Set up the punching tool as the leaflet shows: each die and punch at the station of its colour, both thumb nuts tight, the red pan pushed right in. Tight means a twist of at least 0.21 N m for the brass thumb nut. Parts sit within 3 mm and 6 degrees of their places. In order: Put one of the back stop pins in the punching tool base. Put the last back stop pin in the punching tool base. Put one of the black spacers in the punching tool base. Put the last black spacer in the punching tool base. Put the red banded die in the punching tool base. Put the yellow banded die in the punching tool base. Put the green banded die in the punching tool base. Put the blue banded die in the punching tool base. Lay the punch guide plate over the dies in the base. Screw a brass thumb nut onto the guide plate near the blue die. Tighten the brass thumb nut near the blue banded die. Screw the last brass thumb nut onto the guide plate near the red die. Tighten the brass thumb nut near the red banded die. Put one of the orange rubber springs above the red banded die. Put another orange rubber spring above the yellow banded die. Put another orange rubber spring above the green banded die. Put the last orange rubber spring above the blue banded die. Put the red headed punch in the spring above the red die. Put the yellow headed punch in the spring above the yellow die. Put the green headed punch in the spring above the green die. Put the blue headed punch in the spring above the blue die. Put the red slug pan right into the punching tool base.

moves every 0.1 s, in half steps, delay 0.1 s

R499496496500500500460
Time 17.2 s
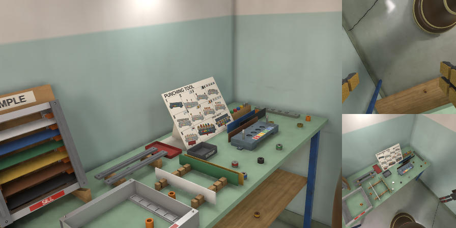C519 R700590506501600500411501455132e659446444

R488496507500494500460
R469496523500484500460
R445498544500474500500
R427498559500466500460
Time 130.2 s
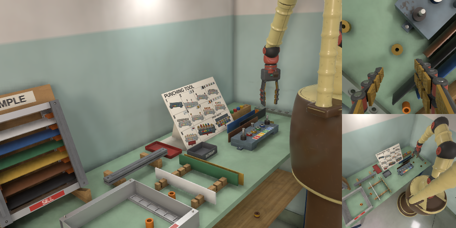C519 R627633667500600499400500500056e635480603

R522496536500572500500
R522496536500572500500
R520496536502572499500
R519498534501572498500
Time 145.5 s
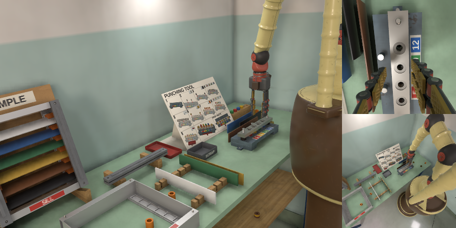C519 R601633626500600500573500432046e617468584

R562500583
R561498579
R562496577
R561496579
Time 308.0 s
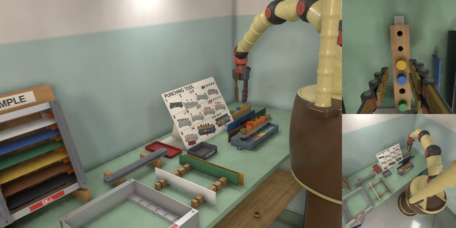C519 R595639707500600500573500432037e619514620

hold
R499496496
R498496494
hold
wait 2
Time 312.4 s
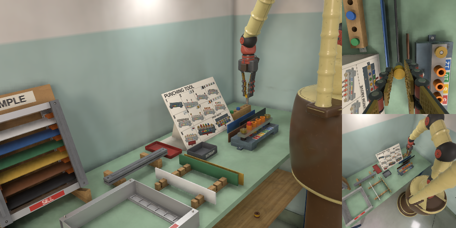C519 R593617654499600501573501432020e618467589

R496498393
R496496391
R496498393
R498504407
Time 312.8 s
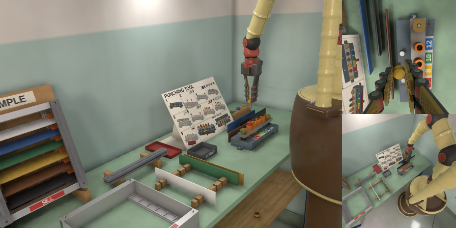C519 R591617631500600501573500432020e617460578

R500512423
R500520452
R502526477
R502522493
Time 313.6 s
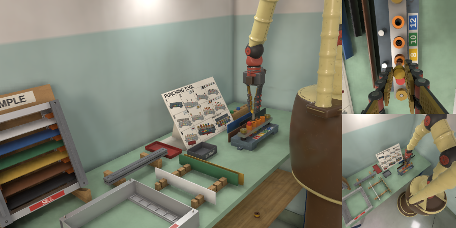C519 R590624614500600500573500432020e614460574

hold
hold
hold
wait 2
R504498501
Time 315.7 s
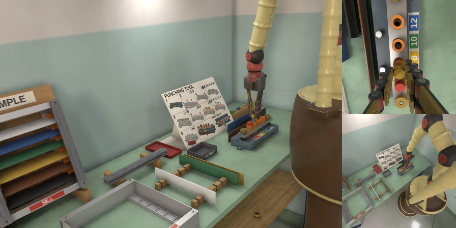C519 R591631614500600500573500432020e612465577

R503514497
hold
hold
R502496499
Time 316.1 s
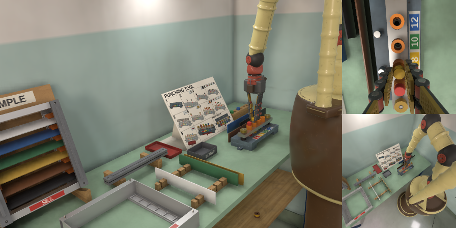C519 R591633614500600500573500432020e611467579

hold
hold
R502502499
R504508499
R504510499
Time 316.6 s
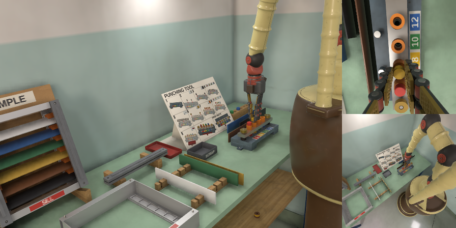C519 R591634614500600500573500432020e611468579

R502508499
R502504499
hold
R504498499
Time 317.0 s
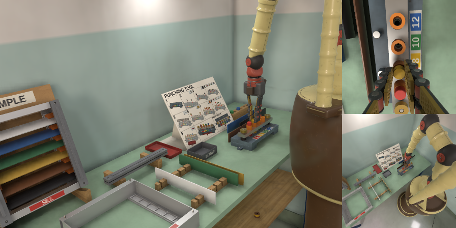C519 R591636614500600500573500432020e610469580

hold
R504498499500500500516
hold
hold
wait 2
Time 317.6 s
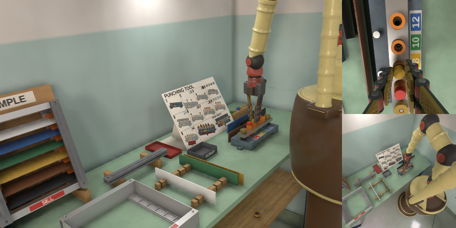C519 R591636614500600500573500432020e610470580

hold
hold
hold
hold
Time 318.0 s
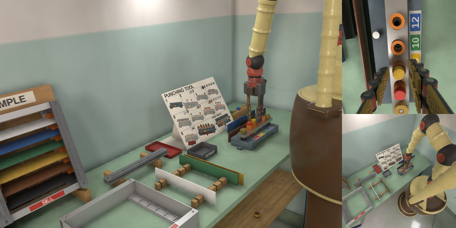C519 R591636614500600500573500432037e610470580

hold
R502474499
R502452506
R496450538
R491464573
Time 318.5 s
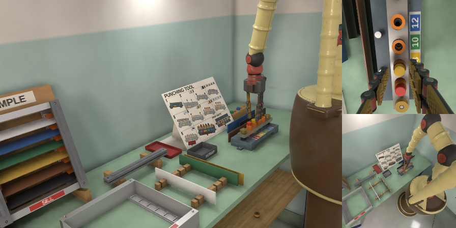C519 R590632615500600500573500432037e612466578

R486482601
R484494610
R483498608
R485496607
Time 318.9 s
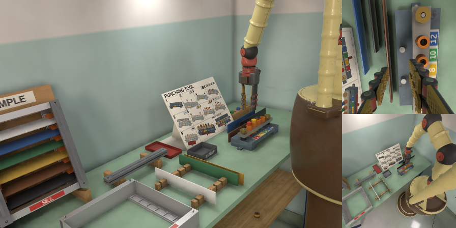C519 R588627634500600499573499432037e613469585

R487496605
R487496605
R485496606
R483496608
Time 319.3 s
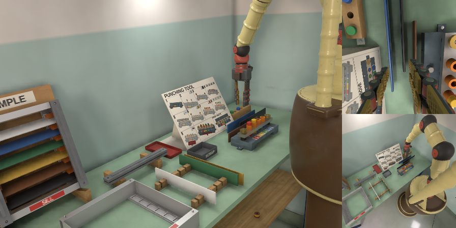C519 R584627657500600499573499432037e612477595

R483498608
R486502603502502501500
R488520586
R492540564
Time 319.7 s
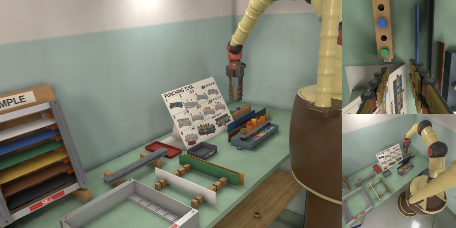C519 R580628680500600499573499432037e611490606

R497548534
R499540511
R501524498
R503512495
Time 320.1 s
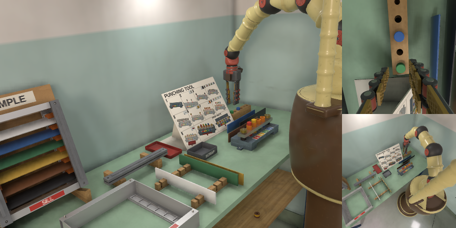C519 R579637690500600499573499431037e610503612

hold
R501502498
hold
hold
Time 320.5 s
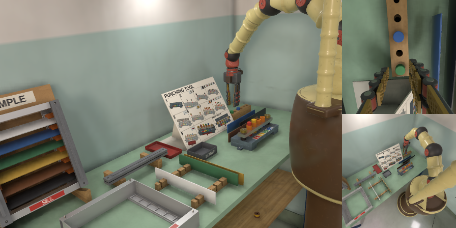C519 R579639690500600500573500431037e610504612

hold
hold
R501494496
hold
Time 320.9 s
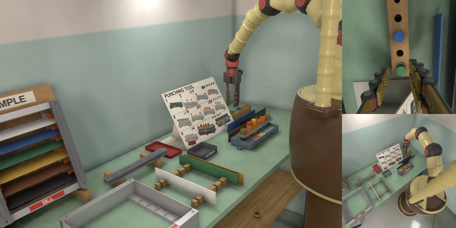C519 R579639690500600500573500431037e610504612

hold
hold
R497510488
R492524479
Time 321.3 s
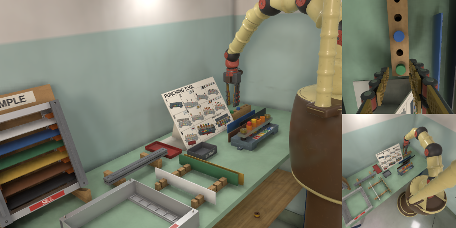C519 R579639689500600500573500431037e609504612

R495536483
R498536494
R501528498
R501516498
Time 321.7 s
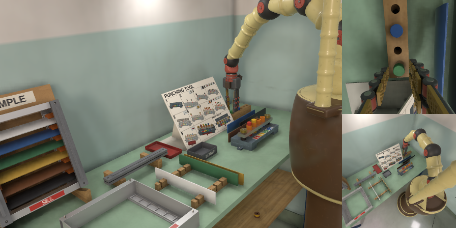C519 R578647687500600500573500431037e608508612

R502504499
hold
hold
hold
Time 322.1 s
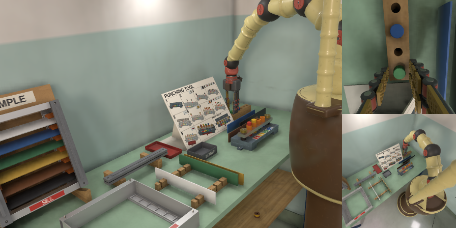C519 R578649687500600500573500431037e608510613

R501496498500500500464
hold
hold
hold
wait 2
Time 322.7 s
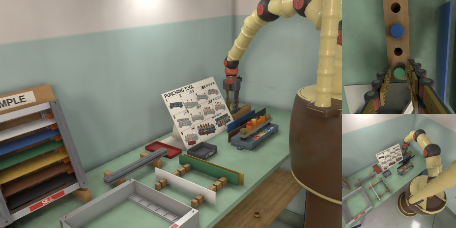C519 R577649687500600500573500431026e608510613

hold
hold
hold
hold
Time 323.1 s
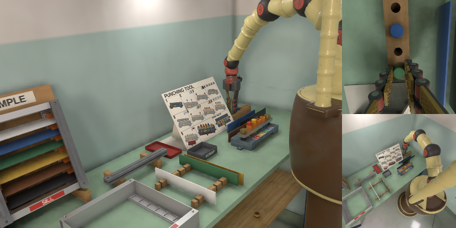C519 R577649687500600500573500431021e608510613

R503474497
R503448497
R502418499
R503404495
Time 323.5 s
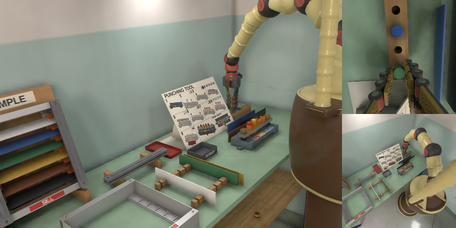C519 R578642687500600500573500431020e608506612

R506396484
R510400468
R518420443
R526444420
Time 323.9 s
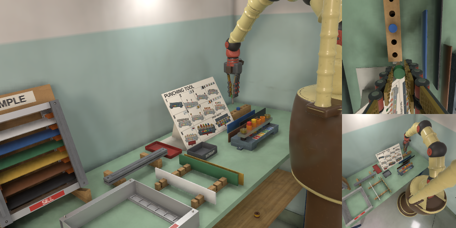C519 R579622683500600501573501431020e611489606

R532470404
R533486400
R534496396
R535498398
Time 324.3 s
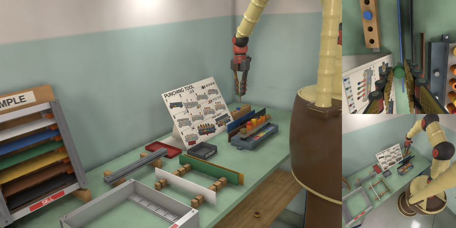C519 R585617662500600501573501431020e614473594

R535498398
R535496398498498499500
R535496399
R534498402
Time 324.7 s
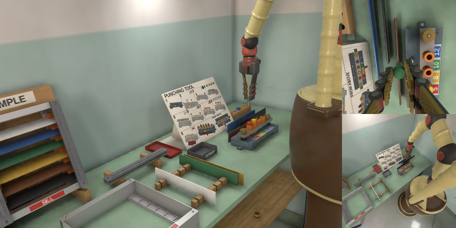C519 R592617640500600501573500432020e617464584

R530506411
R525512429
R515522457
R507526480500500500500
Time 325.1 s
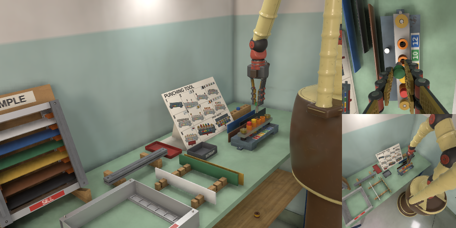C519 R598619623500600500573500432020e620459576

R504522493
R504514499
R504506499
R503502497
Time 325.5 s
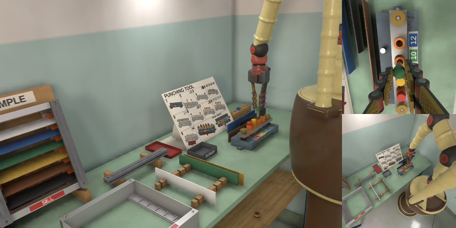C519 R598624622500600500573500432020e619461578

R503500497
hold
R502498499
hold
hold
